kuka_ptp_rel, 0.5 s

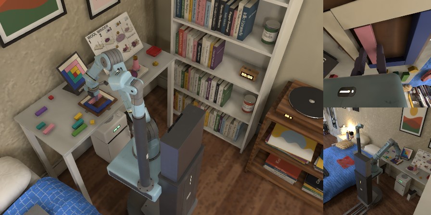R joints 25 41 13 104 -25 42 -101, 555 -140 26, 1 0 -100, -100 7 -1, 24. Torso joints 513. Base. Camera -537 758 1393, 37 -57 -73, -84 -54 -1

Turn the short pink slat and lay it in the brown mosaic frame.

PTP_REL {A1 0.32, A2 -0.80, A3 0.07, A4 1.68, A5 0.53, A6 -2.89, A7 1.00}
GRIP(39.3)
